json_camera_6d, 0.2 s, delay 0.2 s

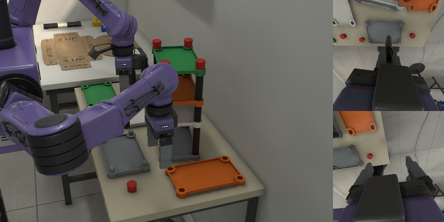R -21 109 1039, -1 87 49, 32 46 -83, 94. L -133 -67 1241, -1 87 49, 14 49 -86, 17. Base. Camera 821, 1 -87 -49
{"right": {"position": [-0.021, 0.109, 1.039], "rotation": [0.946, -0.148, 0.288, 0.324, 0.463, -0.825], "gripper": 0.094}, "left": {"position": [-0.133, -0.067, 1.241], "rotation": [0.990, -0.061, 0.126, 0.139, 0.488, -0.861], "gripper": 0.017}, "base": [0.000, 0.000, 0.000]}

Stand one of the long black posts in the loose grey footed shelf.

{"right": {"position": [-0.021, 0.109, 1.039], "rotation": [0.946, -0.148, 0.288, 0.324, 0.463, -0.825], "gripper": 0.094}, "left": {"position": [-0.172, 0.026, 1.200], "rotation": [0.990, -0.059, 0.126, 0.139, 0.481, -0.866], "gripper": 0.000}, "base": [0.000, 0.000, 0.000]}
